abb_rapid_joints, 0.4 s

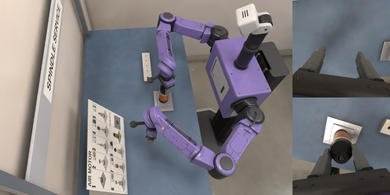R joints 95 32 98 115 -41 -120 -76, 397 -50 154, 0 1 -100, 35 -94 -1, 48. L joints 101 47 92 97 -38 -124 -107, 518 207 182, 0 0 -100, -34 -94 0, 72. Torso joints 722. Base. Camera 622 618 1354, -8 -46 -88, -98 18 0
T_ROB_R: MoveAbsJ [94.8,32.4,97.9,114.7,-40.5,-120.4,-76.4], vmax, fine, tool0;
T_ROB_R: g_MoveTo 48.1;
T_ROB_L: MoveAbsJ [101.2,47.4,92.2,96.6,-38.4,-123.6,-106.8], vmax, fine, tool0;
T_ROB_L: g_MoveTo 72.2;
Set_torso [722.0];
Set_base [0.0,0.0,0.0];

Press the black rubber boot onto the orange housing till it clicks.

T_ROB_R: MoveAbsJ [93.6,32.5,97.5,114.9,-42.3,-119.6,-76.9], vmax, fine, tool0;
T_ROB_R: g_MoveTo 39.3;
T_ROB_L: MoveAbsJ [101.2,47.4,92.2,96.5,-38.4,-123.6,-106.9], vmax, fine, tool0;
